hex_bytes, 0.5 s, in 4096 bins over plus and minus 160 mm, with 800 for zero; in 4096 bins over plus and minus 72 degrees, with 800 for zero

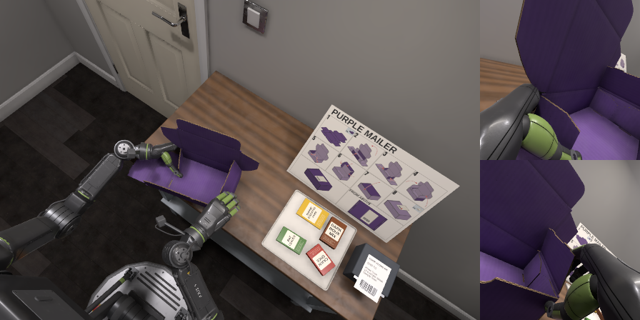R 13 873 245, 44 78 45, 49 -62 61, 50, tips 14 13 124, 20 79 125, 4 77 125, -13 73 122, -28 75 109. L -120 933 408, 76 43 -49, -63 29 -72, 93, tips 18 2 124, 21 -109 123, 4 -104 125, -13 -105 121, -28 -103 103. Base. Camera 1810, 6 91 42, 100 -7 0

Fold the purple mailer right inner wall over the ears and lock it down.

82C7F083281485F70FAAC8078477F48057FC80480080080080080F80080080F80080080080080080080004A80080B7F480183580D800800800800800800800800800800800800
